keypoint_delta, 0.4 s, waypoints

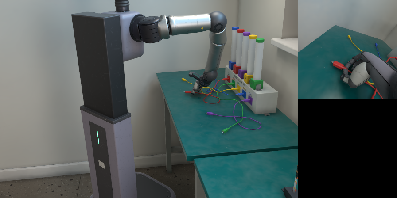R 202 645 1621, -50 86 12, 22 0 98, 0, tips 15 31 90, 16 45 92, 6 37 56, -8 34 51. Base. Camera 653, -2 38 92, 100 5 0

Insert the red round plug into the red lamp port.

R502485499500500496502500504t500503499i501496498m500500500r500501498 B500500500
